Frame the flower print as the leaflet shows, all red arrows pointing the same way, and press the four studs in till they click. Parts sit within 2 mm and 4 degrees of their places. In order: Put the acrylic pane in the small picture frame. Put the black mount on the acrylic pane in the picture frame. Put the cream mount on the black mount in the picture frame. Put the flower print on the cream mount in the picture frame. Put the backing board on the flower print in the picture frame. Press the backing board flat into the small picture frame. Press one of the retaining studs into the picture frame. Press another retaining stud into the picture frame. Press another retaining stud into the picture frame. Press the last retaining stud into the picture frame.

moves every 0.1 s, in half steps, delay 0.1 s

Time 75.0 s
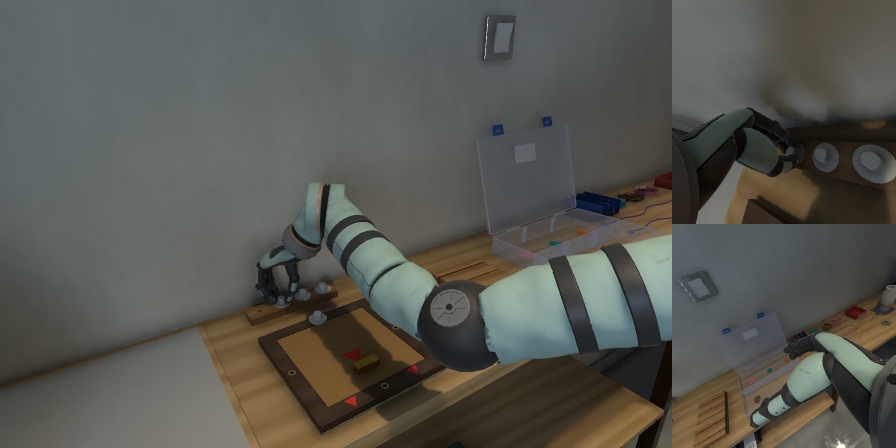C521 R661508404419558510527522594081t513490603i518589604m503590605e758501392 L468597410500600500596500473009t513473604i521452606m506451606e526564338

L502504498i499500499m500506499
Lt500496499i499504499m500501499
L502504498t501491498i499506499m499502499
Lt501487497i499507498m499503498
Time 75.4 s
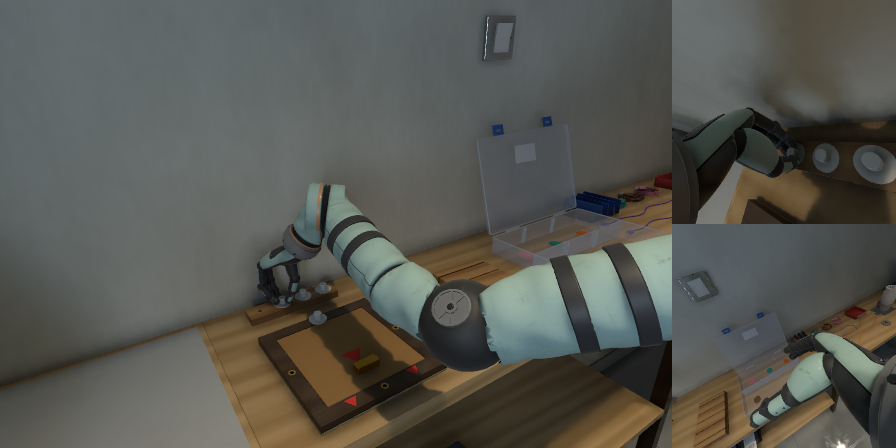C521 R661508404419558510527522594081t513490603i518589604m503590605e758501392 L468597410500600500596500473008t513474604i520453606m506454605e526564338

Lt501487496i499507498m499504498
hold
L502496498i498507498
L502488498
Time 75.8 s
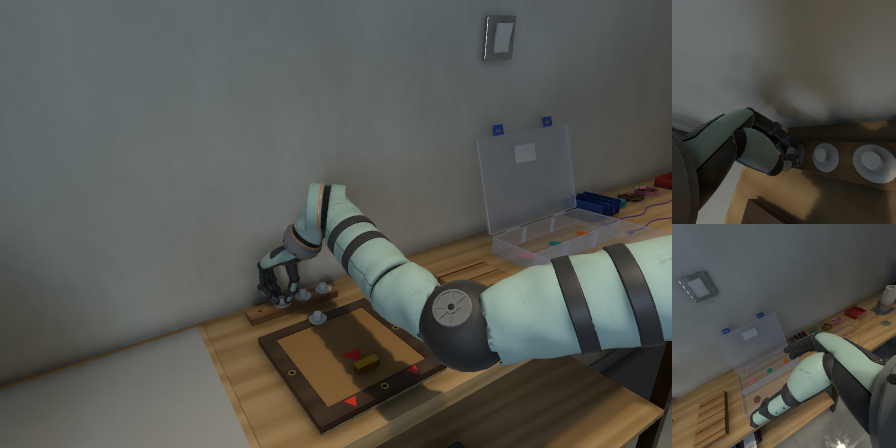C521 R661508404419558510527522594081t513490603i518589604m503590605e758501392 L468597409500600500596500473005t513472604i521454606m505455605e526564338

L500478498
L505472497
L517468493500502500500
L535468488500504500500
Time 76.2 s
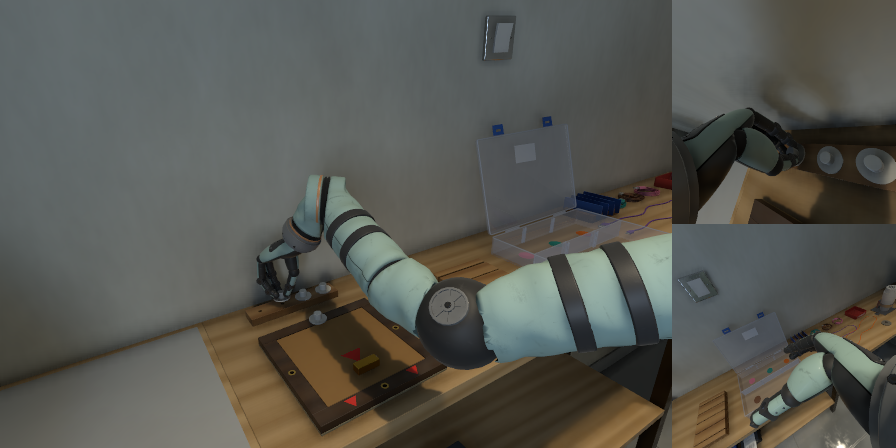C521 R660508404419558510527522594081t513490603i518589604m503590605e758501392 L469593409500600500596500473004t512471604i521454606m505454605e526563338

L561472478500510500500
L582478470500514500500
L588484461500520500500
L589490455498526498500
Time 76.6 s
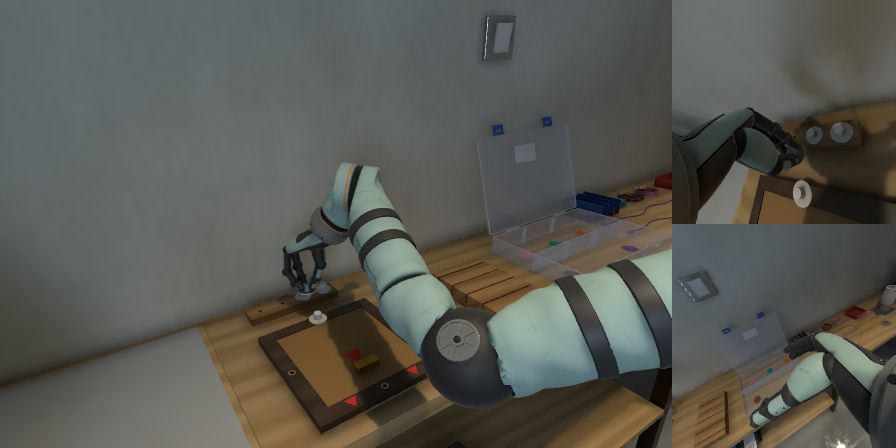C521 R660508404419558510527522594081t513490603i518589604m503590605e758501392 L482588404499600500594501465004t512471604i521454606m505454605e526566329

L588496450498530498500
L586500450498532498500
L586504452498530498500
L583508454498528498500i498508497
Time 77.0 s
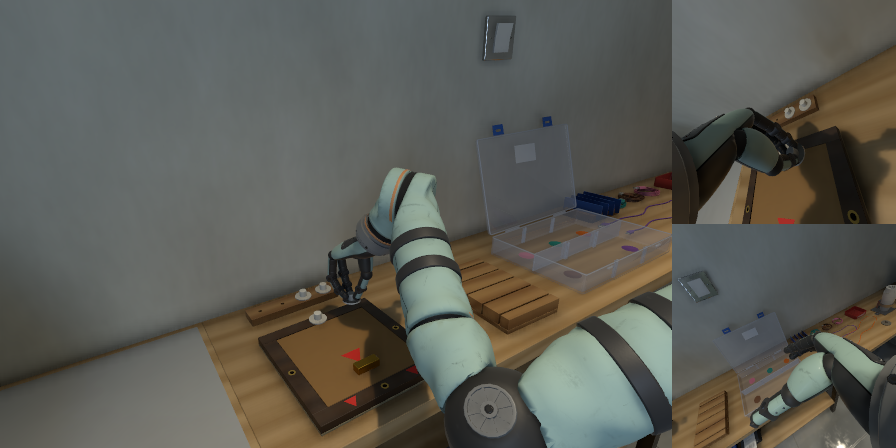C521 R661508404419558510527522594081t513490603i518589604m503590605e758501392 L501588394499600500583501445004t512471604i521454606m505454605e527571313

L565508463498520498500
L545506473498512498500
L525502486
hold
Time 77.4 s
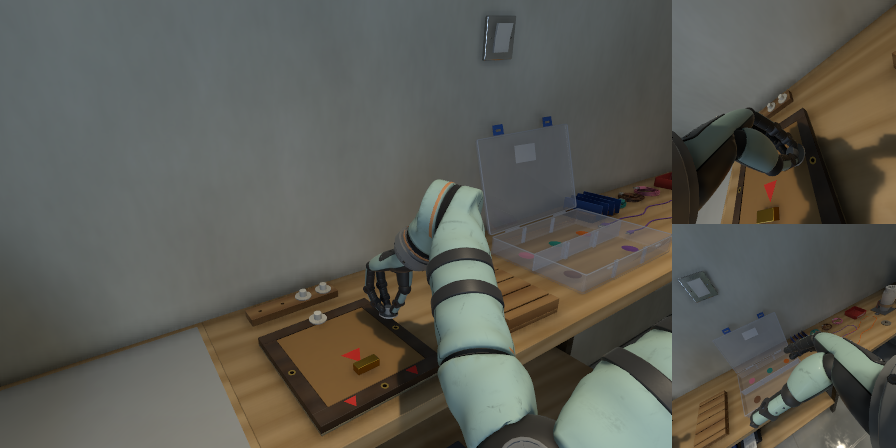C521 R661508404419558510527522594081t513490603i518589604m503590605e758501392 L513589388499600500576501435004t512471604i521454606m505454605e530573303

L502498498
hold
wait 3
L500496498
hold
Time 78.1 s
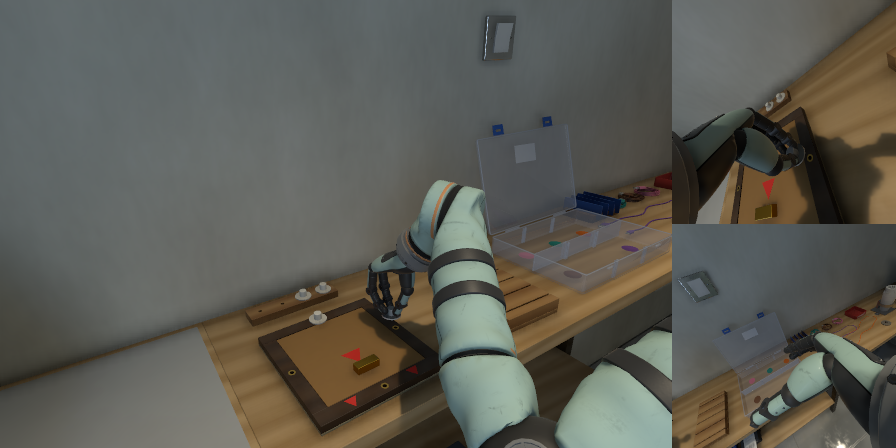C521 R661508404419558510527522594081t513490603i518589604m503590605e758501392 L514590387500600500575500434004t512471604i521454606m505454605e530573302

hold
L508512499
L512524502i498509496m500503499
L510516502
hold
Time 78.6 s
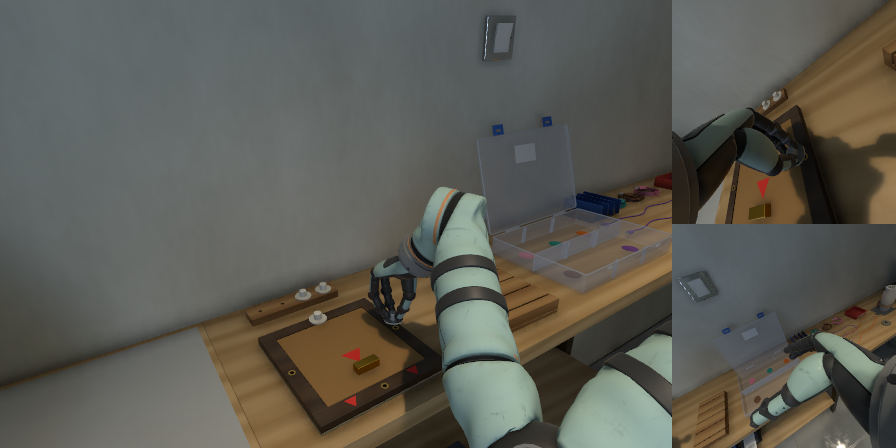C521 R661508404419558510527522594081t513490603i518589604m503590605e758501392 L515593387500600500575500434004t512471604i521454606m505454605e531575302

L502498498
hold
hold
L501500496t504489497i497508497
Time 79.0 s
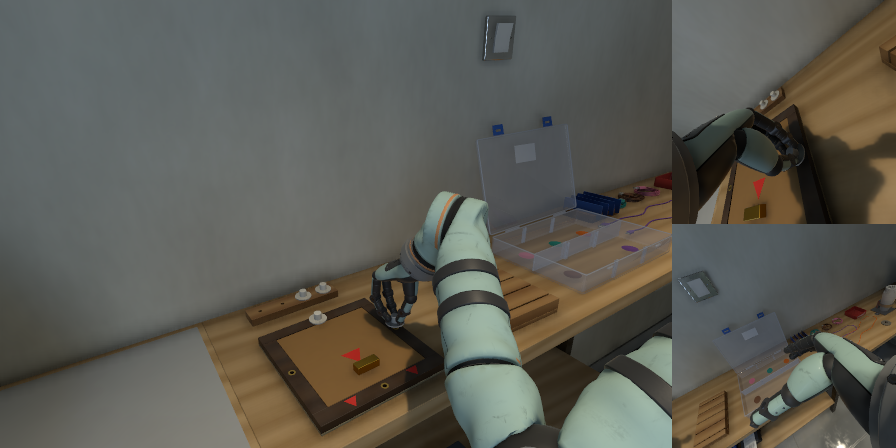C521 R661508404419558510527522594081t513490603i518589604m503590605e758501392 L515594388500600500575500434004t511471604i521455605m505454605e532575302

L501502496
L502506498
L502510498
hold
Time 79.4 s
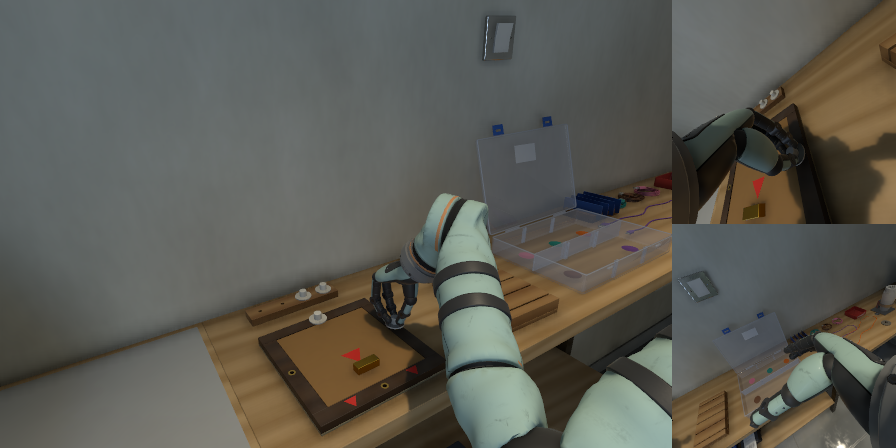C521 R661508404419558510527522594081t513490603i518589604m503590605e758501392 L515594387500600500575500434004t511471604i521455606m505454605e532576302

L500510498
hold
hold
L499506496
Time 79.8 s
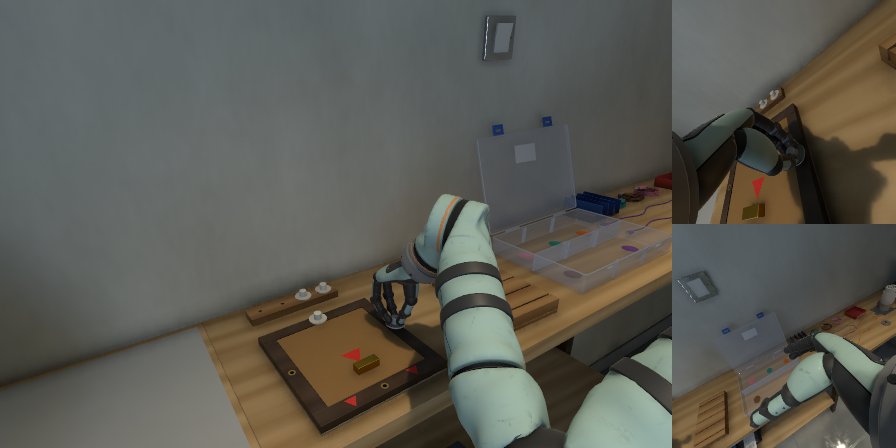C521 R661508404419557510527522594081t513490603i518589604m503590605e758501392 L515594387499600500575501434004t511471604i521455606m505454605e532576302

L497502495
L496500497
hold
L500502502
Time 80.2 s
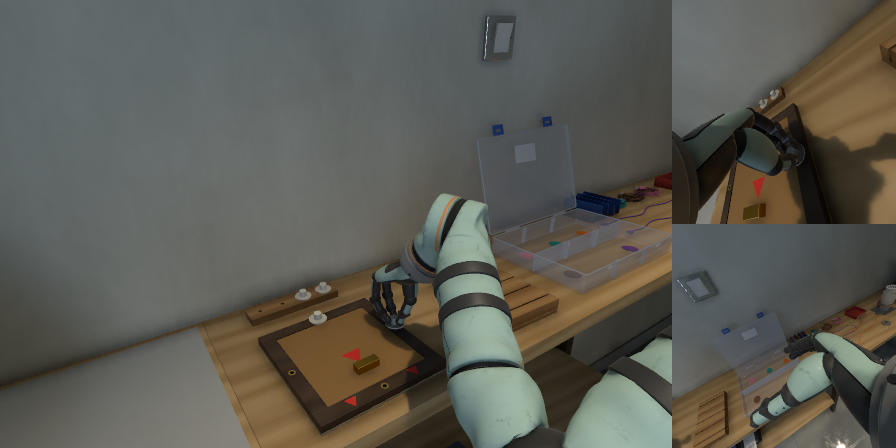C521 R661508404419558510527522594081t513490603i518589604m503590605e758501392 L515594387500600500575500434004t512471604i521455606m505455605e532576302

L502502502
L504500501
L504500501t505489497i497509496m500502499
L506502499
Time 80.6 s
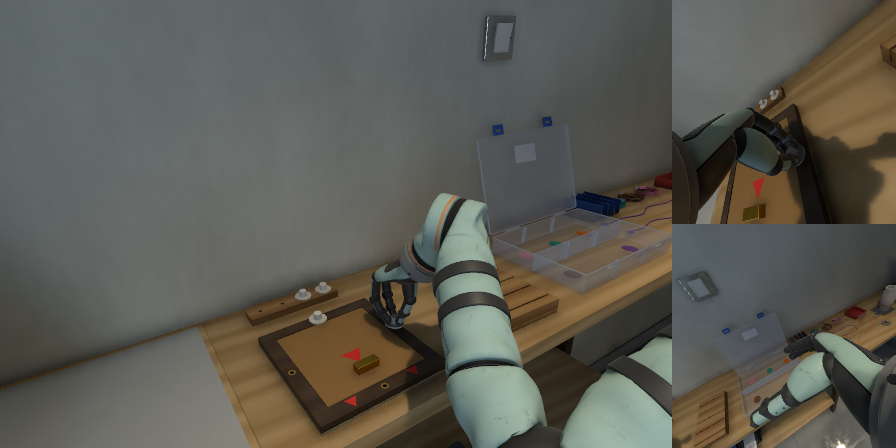C521 R661508404419558510527522594081t513490603i518589604m503590605e758501392 L515594388500600500576500434004t512471604i521455606m505455605e532576302

L507500497
L505500495
L503498494
L501496494t503492498i497507498m501501500
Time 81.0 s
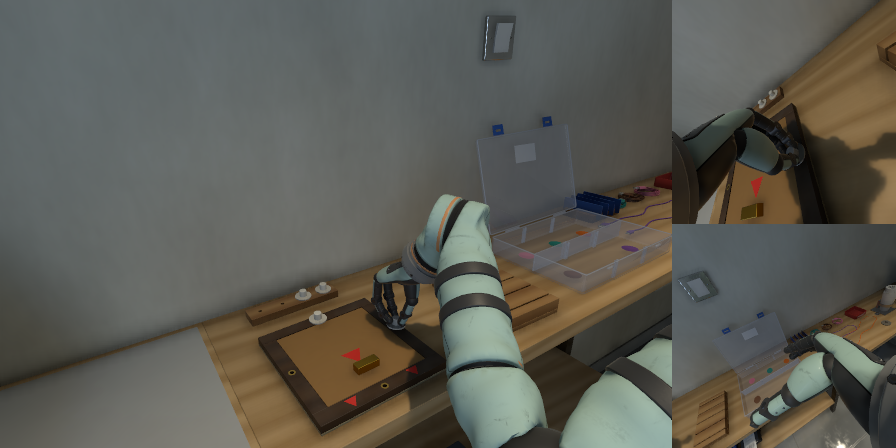C521 R661508404419558510527522594081t513490603i518589604m503590605e758501392 L516595387500600500575500434004t512471604i521454606m505454605e532576302

L497496493
L497498495
L498498500
L500498502
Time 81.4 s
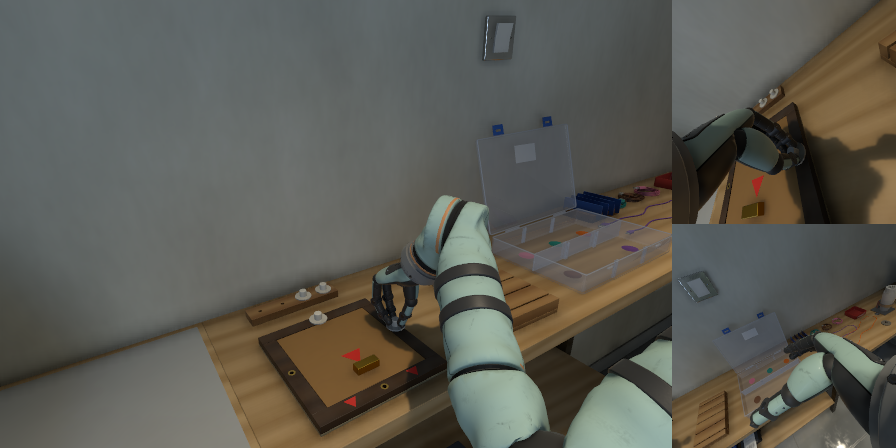C521 R661508404419558510527522594081t513490603i518589604m503590605e758501392 L515595387500600500575500434005t514471605i520453606m506454605e532576301

L502500502
L502502500t501492498
L502502498
L500500498i499508497
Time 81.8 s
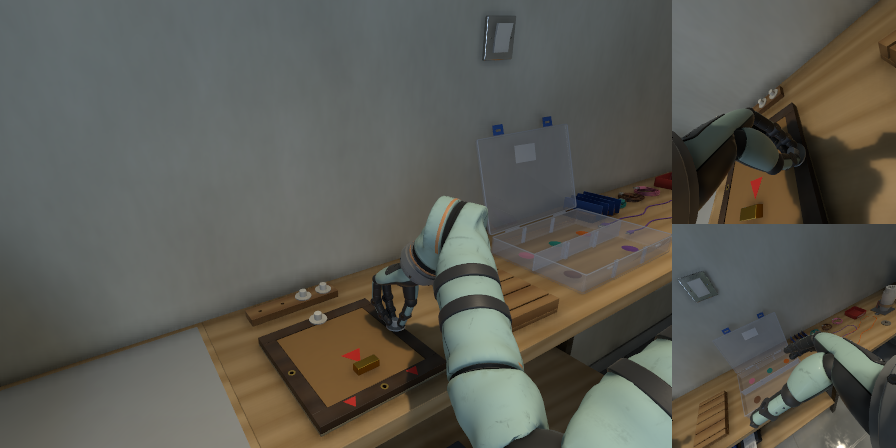C521 R661508404419558510527522594081t513490603i518589604m503590605e758501392 L515595387500600500575500434005t514472605i520453606m506454605e532576301

hold
hold
L502504498
L500508498
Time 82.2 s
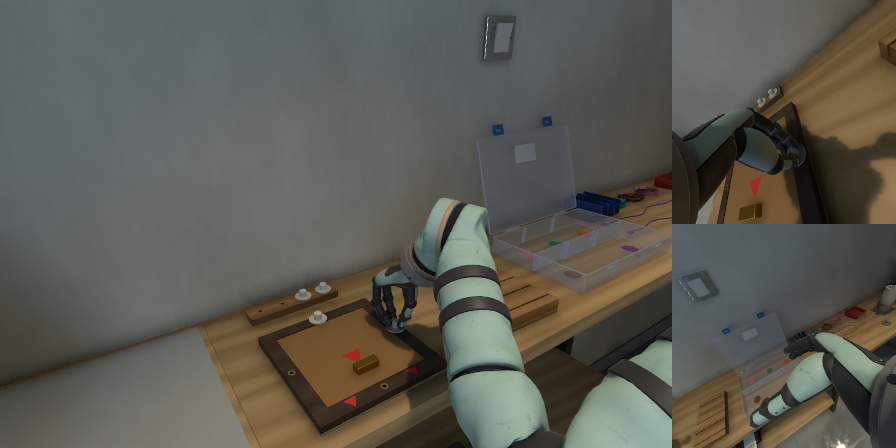C521 R661508404419558510527522594081t513490603i518589604m503590605e758501392 L515596387500600500575500434005t513472605i521454606m506454605e532576301

L500516498
L500522498t501490497
L500526498t501488496i498506497m499504497
L500528498
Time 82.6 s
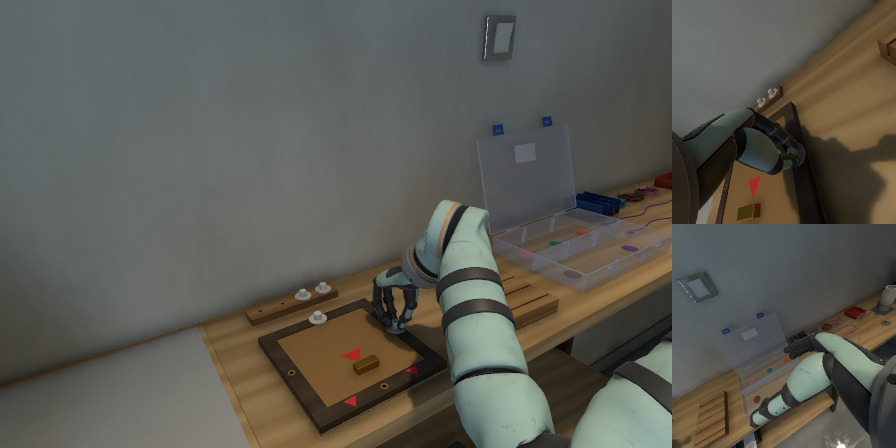C521 R661508404419557510527522594081t513490603i518589604m503590605e758501392 L515596387499600501576501434005t513472605i521454606m506454605e533577301

hold
L498526500m500504498
L498516500
L498506498
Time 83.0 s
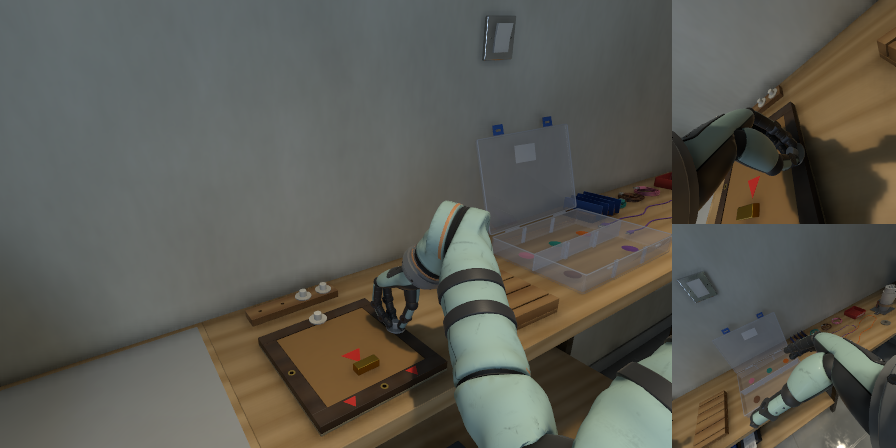C521 R662508404419557510527522594081t513490603i518589604m503590605e758501392 L516596387499600501576501435005t512472604i521453605m505454604e533577301

L498498498
L498492498
L500490498
hold
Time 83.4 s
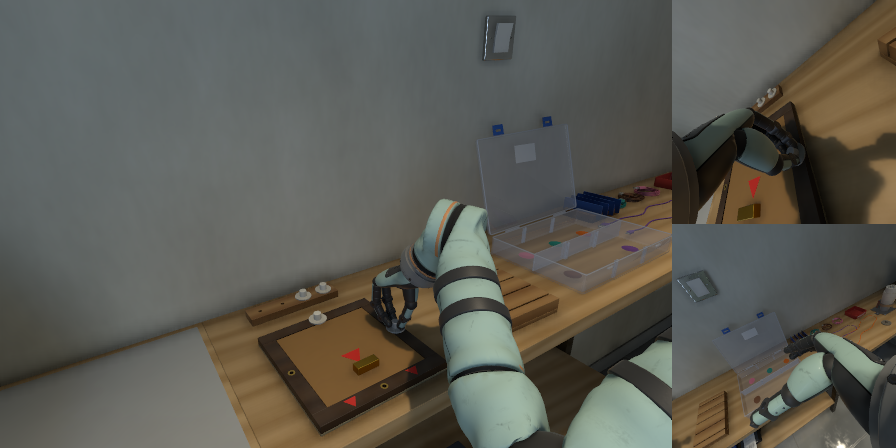C521 R661508404419558510527522594081t513490603i518589604m503590605e758501392 L515596387500600500575500434005t513471604i521454605m506454604e532576301

hold
hold
hold
L502500498
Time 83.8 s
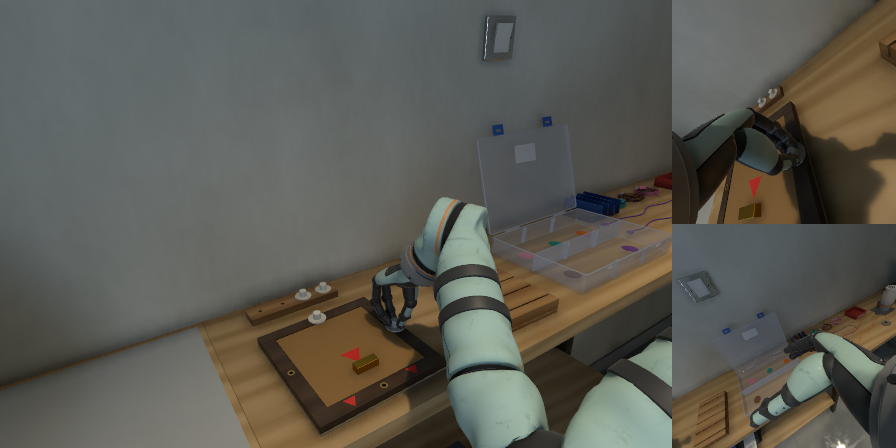C521 R661508404419558510527522594081t513490603i518589604m503590605e758501392 L515595387500600500575500434005t513471604i521454606m506454605e532576301

L502502498t501492498i498505499m500503499
L500500498t500497499i499502499m500501499
Lt500501500i500499500m500499500
Lt500501500m500498500
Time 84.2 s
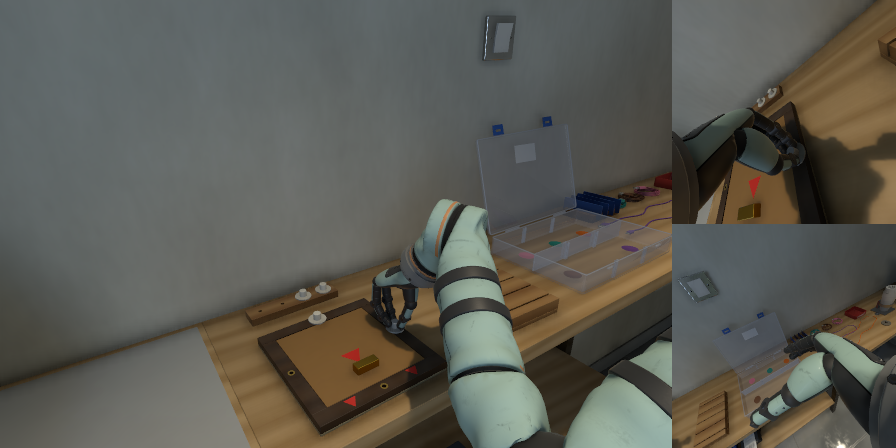C521 R661508404419558510527522594081t513490603i518589604m503590605e758501392 L515596387500600500575500434006t513472604i520453606m506454605e533576301

Lt500502500i500498500m500498500
Lt500502500i500497500m500497500
Lt500505500i500493500m500494500
Lt500503500i500491500
Lt500501500m500496501
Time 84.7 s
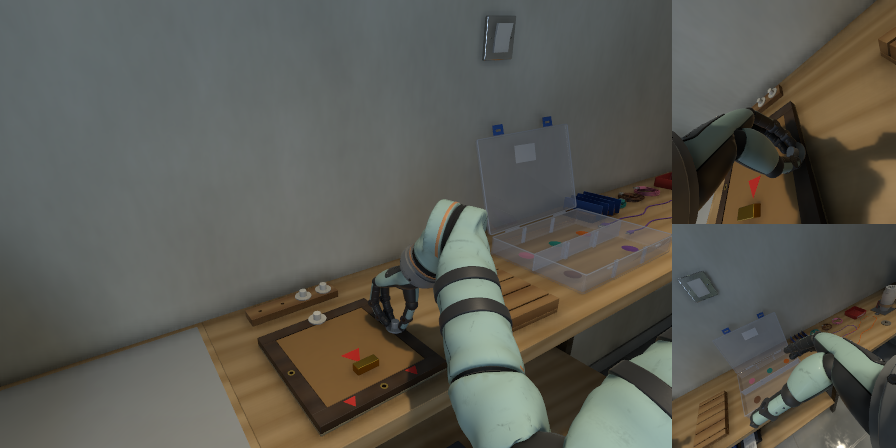C521 R661508404419558510527522594081t513490603i518589604m503590605e758501392 L515596387500600500575500434015t512476605i520449605m506449605e533576301

hold
L502494500i499500500
L498476502i499502500m500499500e496496511
L487460506500496500500i500502500
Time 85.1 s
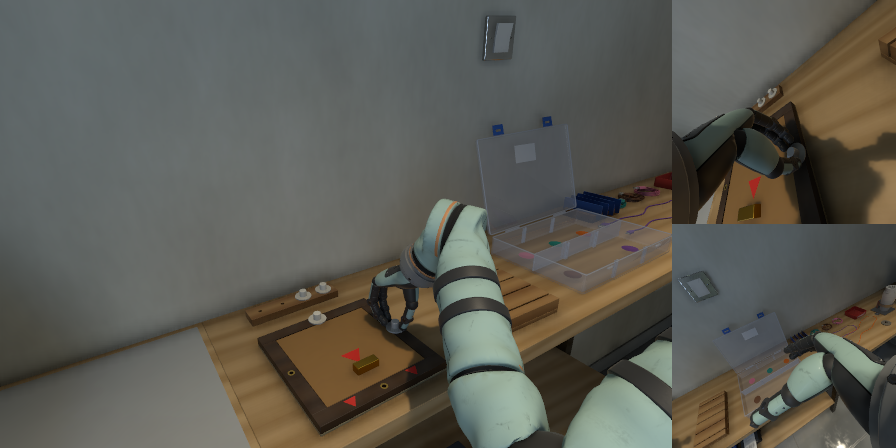C521 R661508404419558510527522594081t513490603i518589604m503590605e758501392 L515595387500600500575500434019t512476605i520443606m506446605e532576301

L460464521500488500500
L432474539500480500500
L420482549502474500500
L422486553502468502500
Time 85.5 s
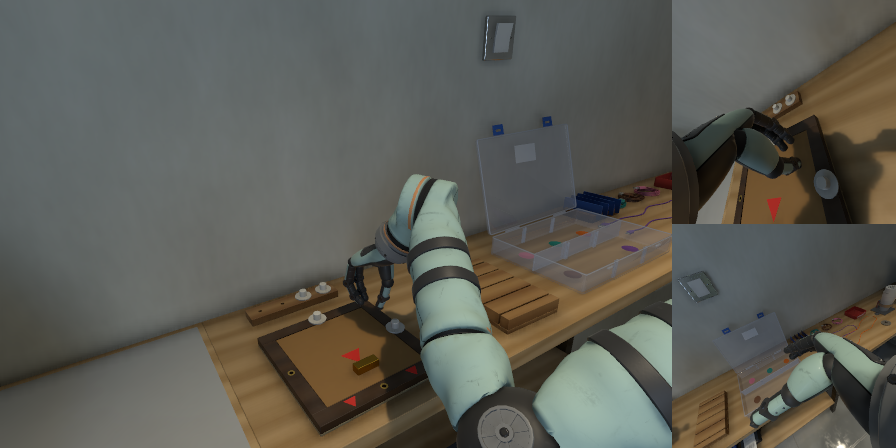C521 R661508404419558510527522594081t513490603i518589604m503590605e758500392 L504589394501600500582499443018t512476605i520445606m506446605e529572309

L423492556502466502500
L423496556502468502500
L422500553502474502500
L425506548502480502500
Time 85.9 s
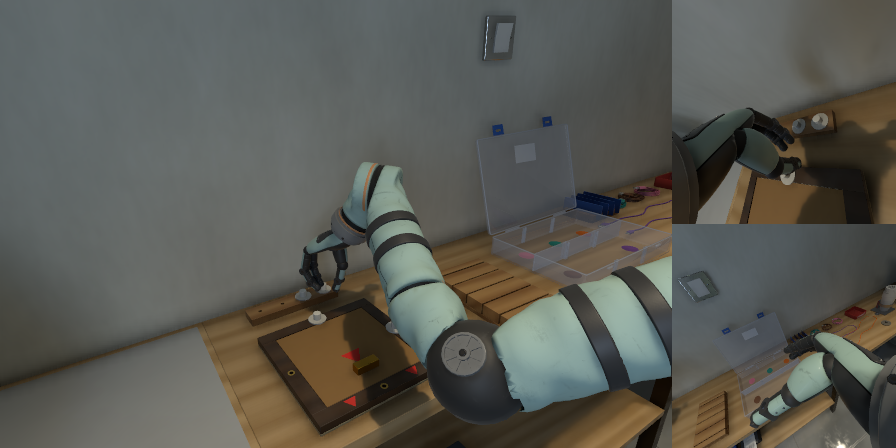C521 R661508404419558510527522594081t513490603i518589604m503590605e758500392 L487589406501600500593499464018t512476605i520445606m506446605e526568326

L439506536501486504500
L457506523
L478502510502498502500
hold
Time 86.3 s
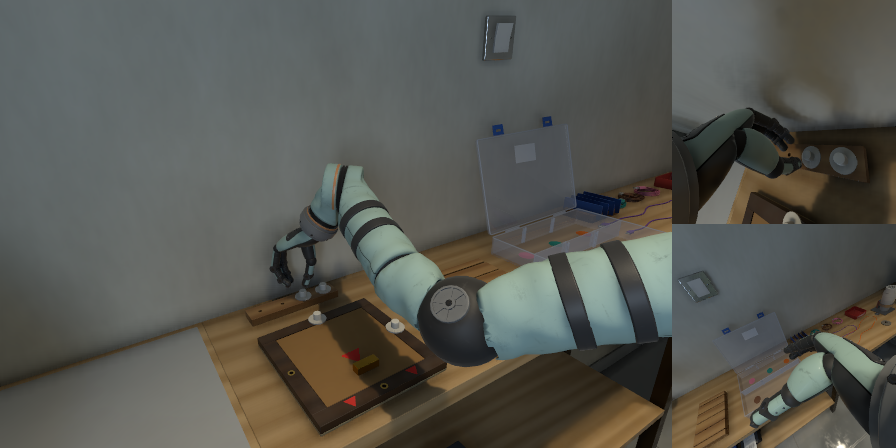C521 R660508404419558510527522594081t513490603i518589604m503590605e758500392 L474591413501600500596499472018t512476605i520445606m506446605e527563339

hold
hold
L514506502
L523516506
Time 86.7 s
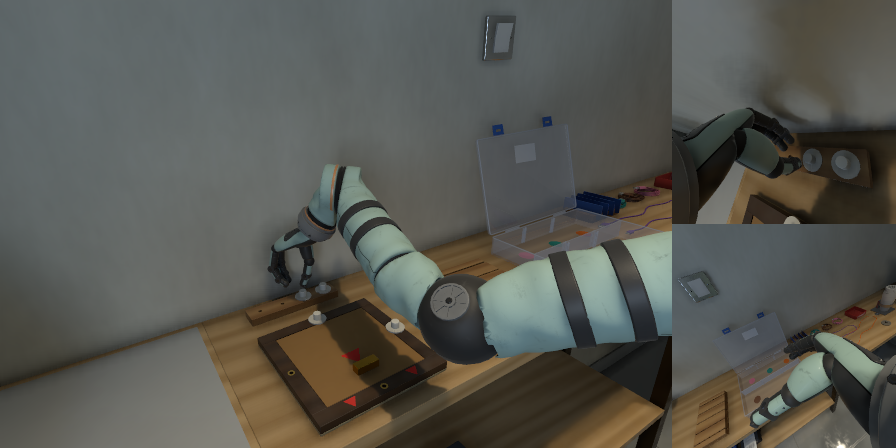C521 R661508404419558510527522594081t513490603i518589604m503590605e758500391 L474591414500600500596500472018t512476605i520445606m506446605e527563340

L519520505
L510518502t500497500i500503500m500503500
L504512499t500495500i500506500m500505500
L502504498500498502500t500495500m500505500
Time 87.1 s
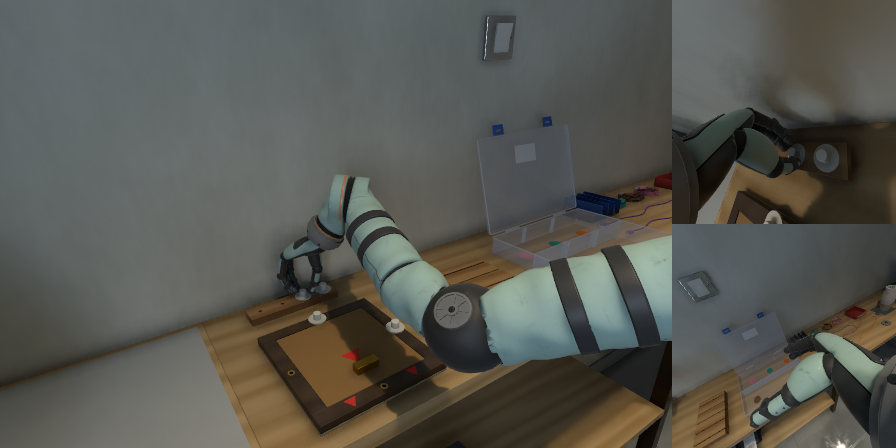C521 R661508404419558510527522594081t513490603i518589604m503590605e758500392 L477596415500600500596500472016t512475605i520447606m506447605e528566340

L502502498t500495500i500506500m500505500
L502500498t500495500i500506500m500505500
L503502496t500500499i500506500m499500500
L500504498t500496499i499503499m500502499
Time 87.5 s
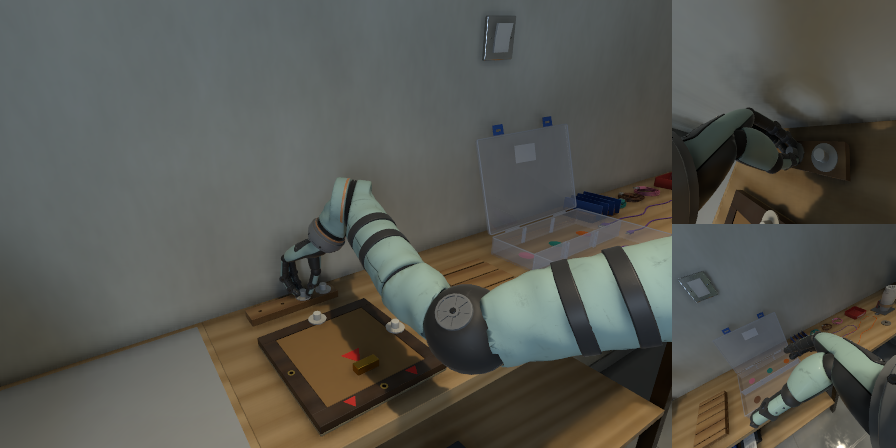C521 R661508404419558510527522594081t513490603i518589604m503590605e758500392 L477597415499600500596501473007t512471605i521452606m506451606e528566340

L500506498t501491497i498503498m500504498
Lt502487496i498504498m500505498
Lt502488496i499504498
Li499505498
L500502498
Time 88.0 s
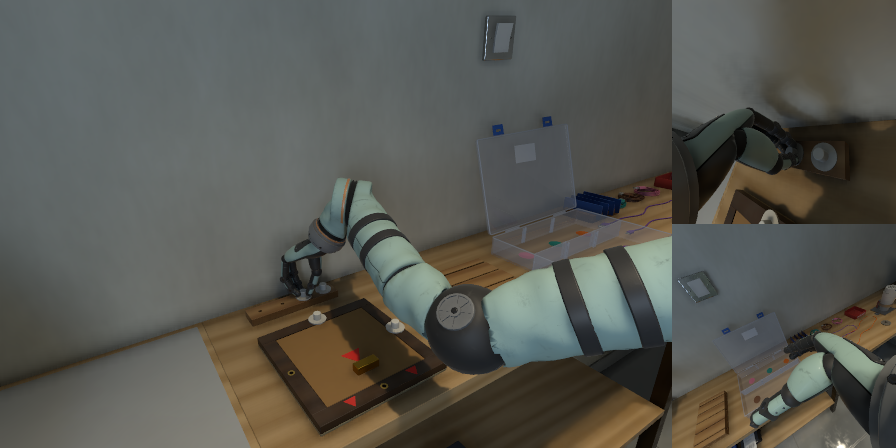C521 R661508404419557510527522594081t513490603i518589604m503590605e759500392 L478597415499600500596501473005t512470604i520453606m506452605e528566340

L500496498
L500488498
L500478498
L501470494
L503468482
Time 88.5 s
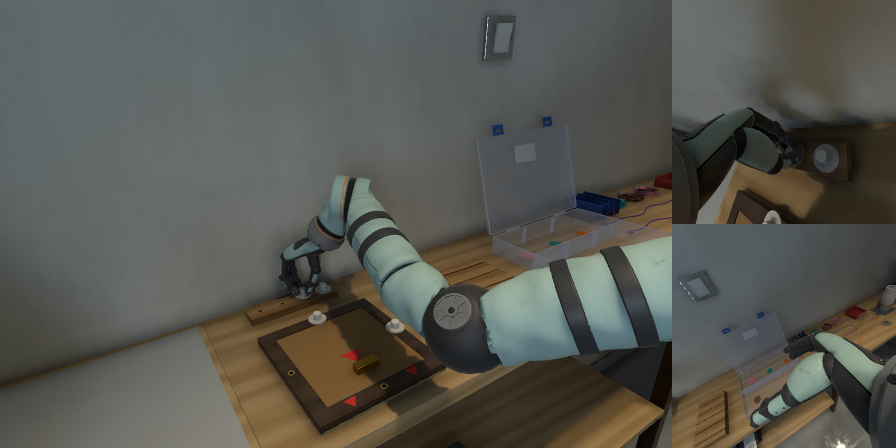C521 R660508404419558510527522594081t513490603i518589604m503590605e758500392 L477595415499600500596501473005t513470604i520453606m506452605e528566340

L502468464500502500500
L499472437
L497476414500504500500
L496482404500506500500
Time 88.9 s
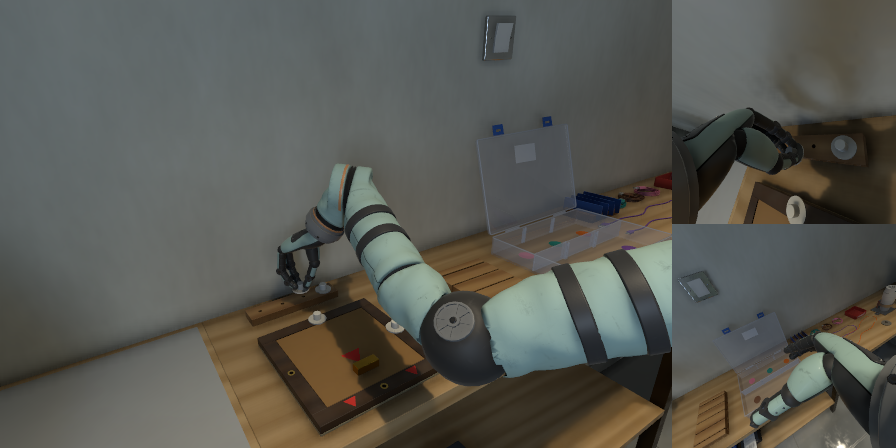C521 R661508404419558510527522594081t513490603i518589604m503590605e758500392 L477589407499600500596501472005t513470604i520453606m506452605e526565333

L497486400500506498500
L497490400498506498500
L497496402498506500500
L496504404498506500500
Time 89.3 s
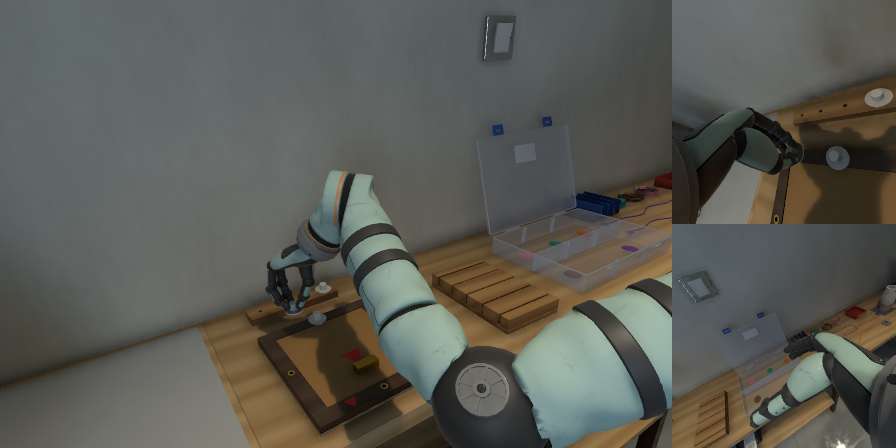C521 R660508404419558510527522594081t513490603i518589604m503590605e759500391 L476587386499600501595501468005t513470604i520453606m506452605e525566312

L496510406
L495512424498502500500
L497510447t500490497m499505497
L499504473
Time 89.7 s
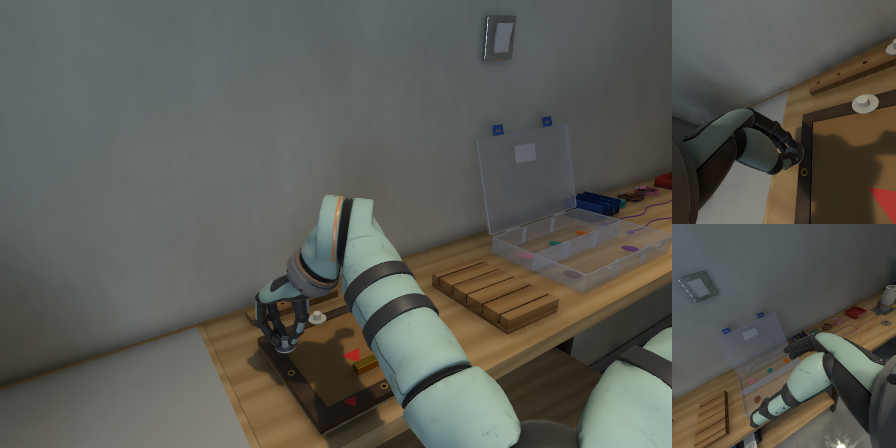C521 R660508404419558510527522594081t513490603i518589604m503590605e759501392 L475589367499600501593501465005t513470604i520453606m506452605e530569295

L501500492500500500500
hold
hold
L507504497
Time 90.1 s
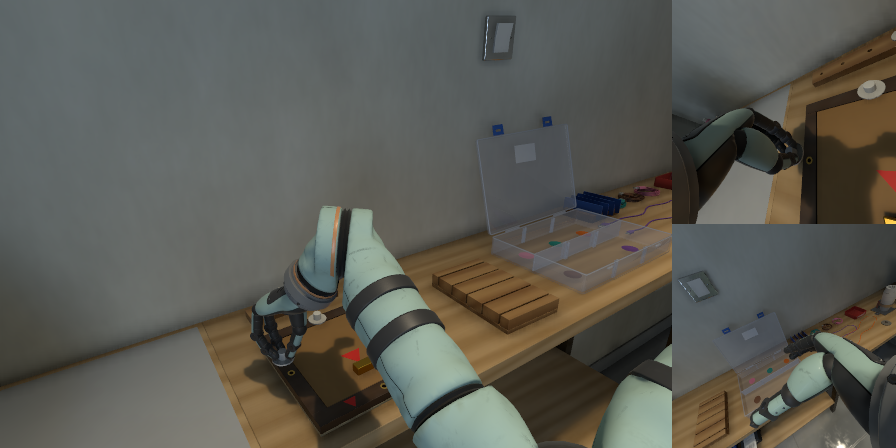C521 R660508404419558510527522594081t513490603i518589604m503590605e758501392 L475590364499600501593501464005t512470604i520453606m505452605e531569293

L513512498
L510514500
L508512501
hold
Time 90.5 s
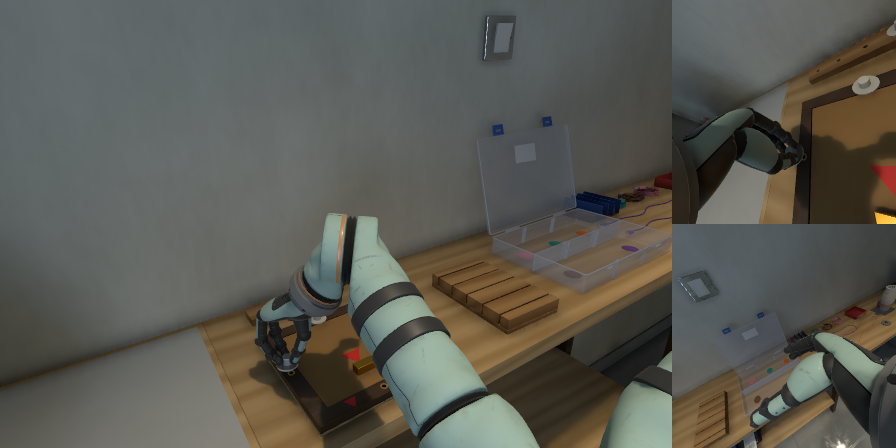C521 R660508404419558510527522594081t513490603i518589604m503590605e758500392 L476592364499600501593501465005t512470604i520453606m505452605e532571292

L502498498
hold
hold
L502500498
L504504499
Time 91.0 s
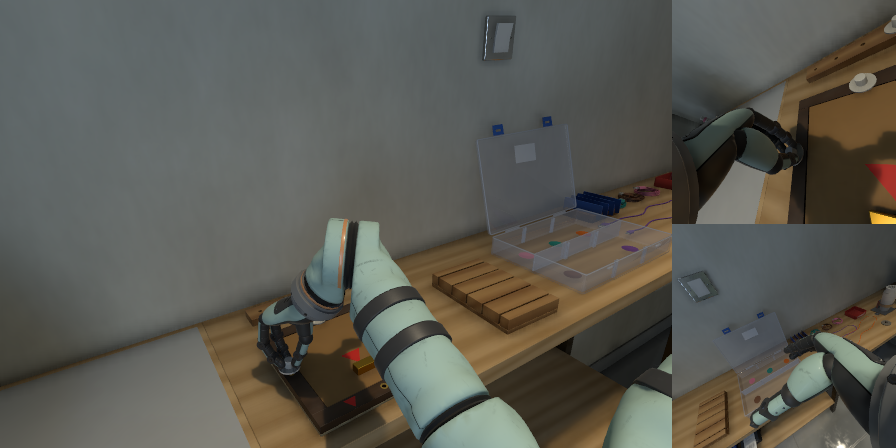C521 R660508404419558510527522594081t513490603i518589604m503590605e758500392 L476594364499600500593501464005t512470604i520453606m505452605e532571292

L504506501
L502508498
L502508498
hold
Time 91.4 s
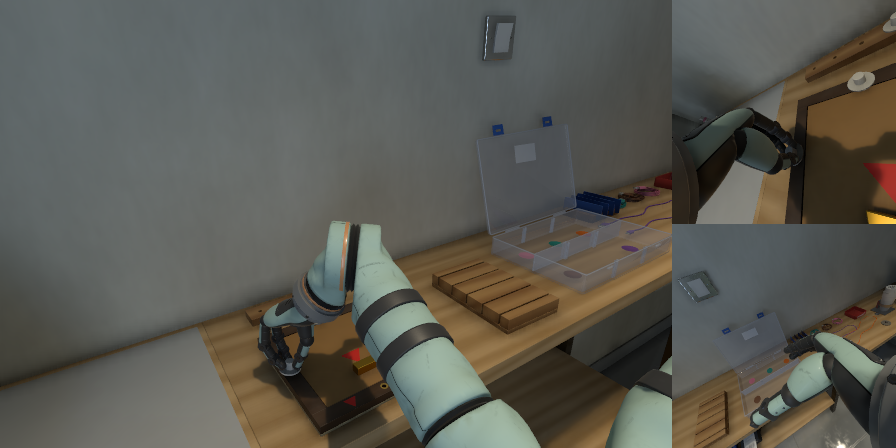C521 R661508404419558510527522594081t513490603i518589604m503590605e758500392 L477594364499600501593501464005t512470604i520453605m505452604e533572292

hold
L500498498
hold
L502502498
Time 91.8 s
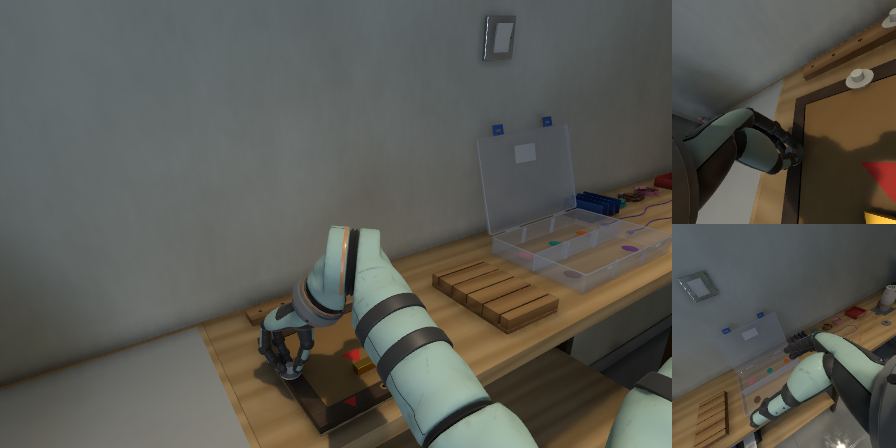C521 R660508404419558510527522594081t513490603i518589604m503590605e758501392 L477596364499600501593501464005t512470604i520453605m505452605e533572292

L502508498
L500514498
L500522498
L500526498
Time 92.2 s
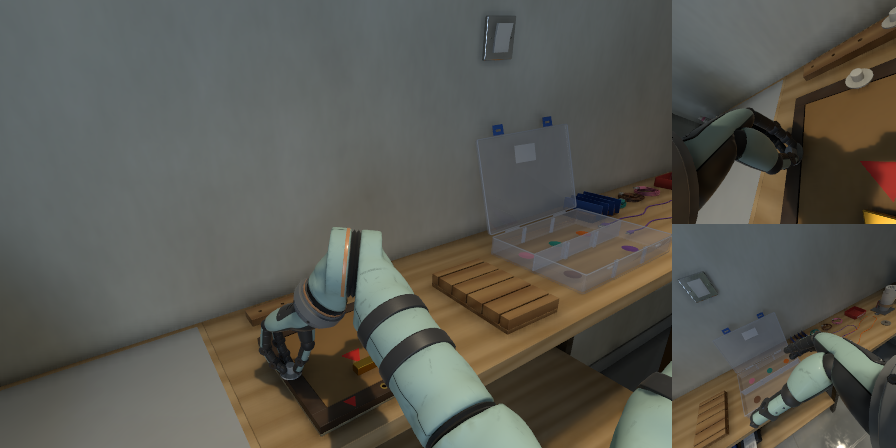C521 R661508404419557510527522594081t513490603i518589604m503590605e758500392 L477596364499600501593501464005t512470604i520453605m505452605e533573292

L500528498
hold
L498526498
L498516498
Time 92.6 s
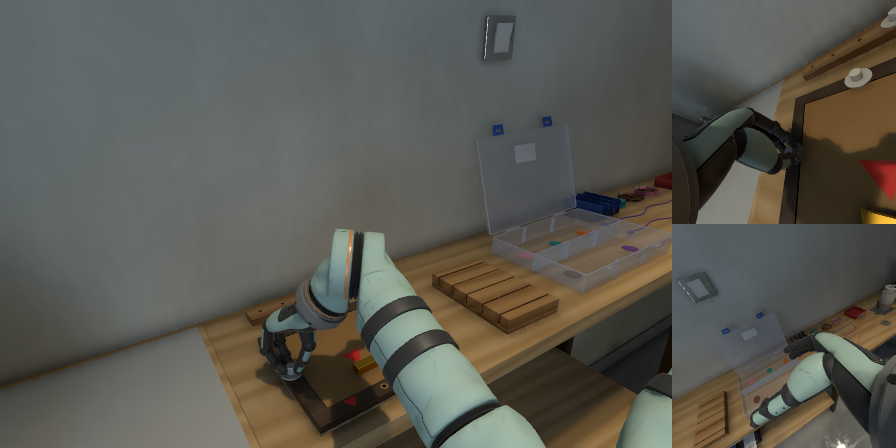C521 R662508404419557510527522594081t513490603i518589604m503590605e758501392 L477596364498600501593502465005t512469604i520453605m505451605e533573292

L498508498
L498498498
L500492498
L500490498
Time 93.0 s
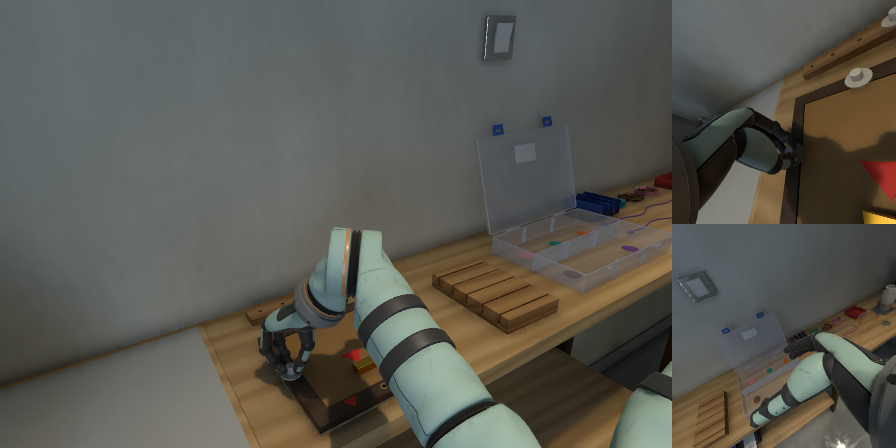C521 R661508404419558510527522594081t513490603i518589604m503590605e758501392 L477596364499600501593501464005t512470604i520453605m505451605e533573292

hold
hold
hold
hold
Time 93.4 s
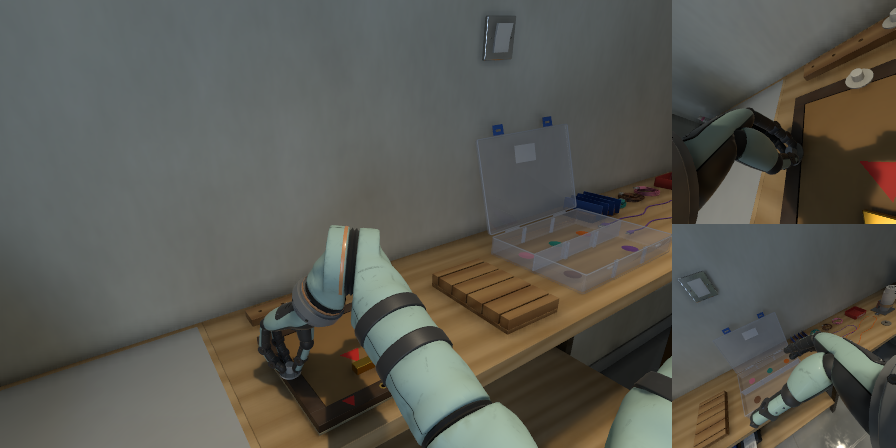C521 R660508404419558510527522594081t513490603i518589604m503590605e758500392 L477596364499600500593501464005t512470604i520453605m505452605e533572292

L502500498
L502502498t501492498i499504499m500504499
L502500498t500497499i500501499m500501499
Lt500501500i500499500m500499500
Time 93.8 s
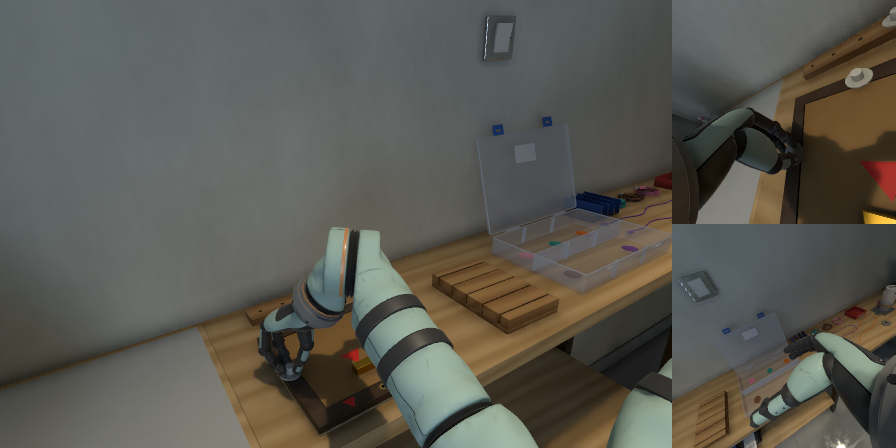C521 R660508404419558510527522594081t513490603i518589604m503590605e759500392 L477596364499600501593501464005t512470604i520453606m505451605e533572292

Lt500502500i500499500
Lt500502500i500498500m500498500
Lt500503500i500497500m500498500
Lt500505500i500493500m500495500
Lt501504500i500492500
Li500492500
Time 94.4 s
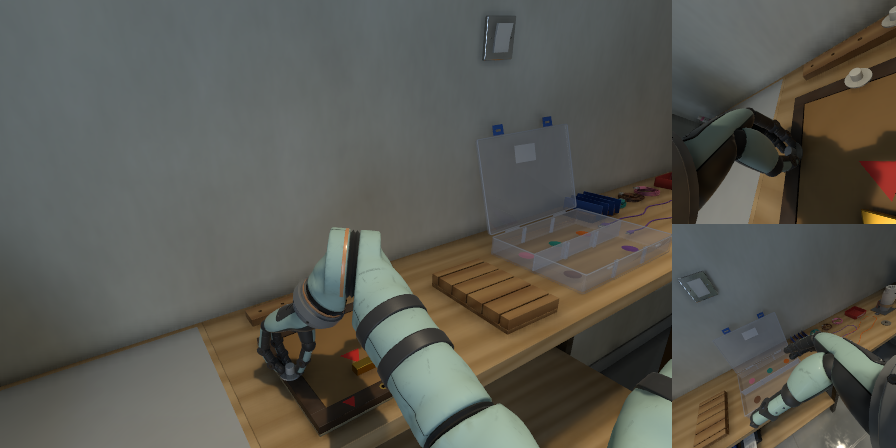C521 R661508404419558510527522594081t513490603i518589604m503590605e758500392 L477596364499600501593501464012t512473604i520450605m505448605e533572292

Lm501498500
L502494500i500499500
L503476509i500502500
L502458521i500503500m500500501
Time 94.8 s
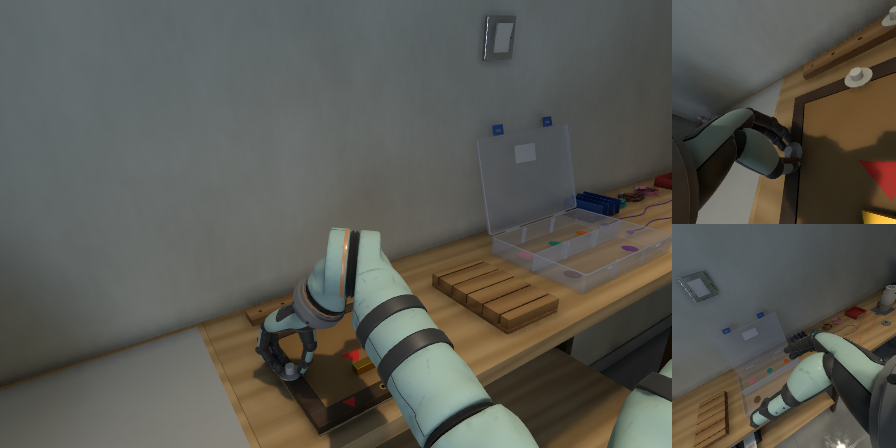C521 R660508404419558510527522594081t513490603i518589604m503590605e758500392 L477596364499600500593501464020t512476604i520443605m505445605e533572292

L505460556500498500500m500501500
L507472589500496500500m500501500
L510480605500494500500e473488597
L514486606500494500500
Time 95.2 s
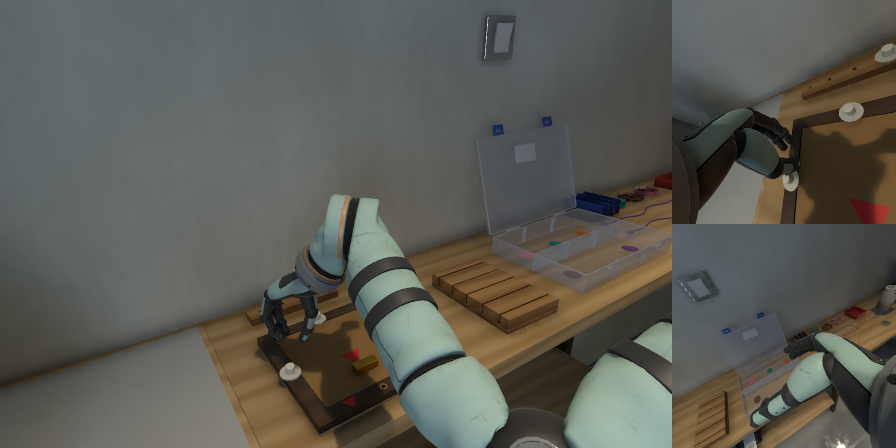C521 R661508404419558510527522594081t513490603i518589604m503590605e758500392 L477590376500600500594500466018t512476604i520445605m505445605e527568302

L516492606502494500500
L518496605502494500500
L521500603502496500500
L521504599502496500500
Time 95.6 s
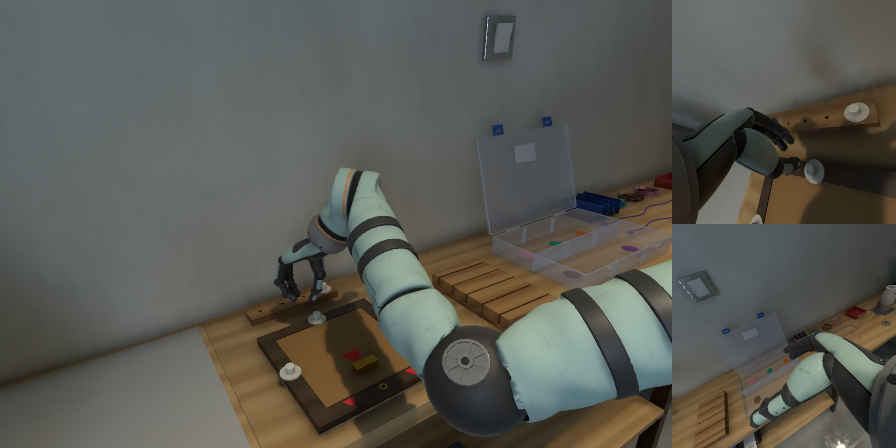C521 R660508404419558510527522594081t513490603i518589604m503590605e758501392 L480589400500600499596500471018t512476604i520445605m506445605e525566325

L518506582
L514506559
L509502530
hold
